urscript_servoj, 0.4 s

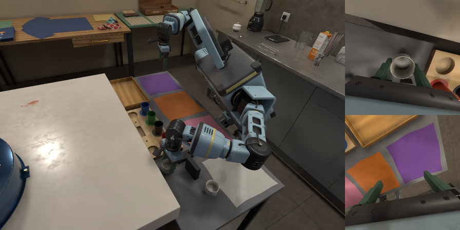R joints 16 134 42 115 133 -85 46, 419 -271 1007, 0 0 -100, 0 -100 0, 110. L joints 132 65 -89 98 89 -92 46, 549 403 847, 10 3 -99, 23 -97 0, 57. Torso joints 263. Base. Camera 726 918 1604, -25 -72 -65, -96 27 7
servoj([0.2847, 2.3350, 0.7275, 2.0059, 2.3186, -1.4803, 0.8101]) # right
rq_move(0) # right
servoj([2.3053, 1.1263, -1.5543, 1.7032, 1.5576, -1.6135, 0.8040]) # left
rq_move(123) # left
set_torso([0.263])
set_base([0.000, 0.000, 0.0000])

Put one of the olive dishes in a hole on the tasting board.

servoj([2.3104, 1.1173, -1.5493, 1.6985, 1.5605, -1.6232, 0.8083]) # left
rq_move(137) # left
set_base([0.000, 0.000, -0.0002])
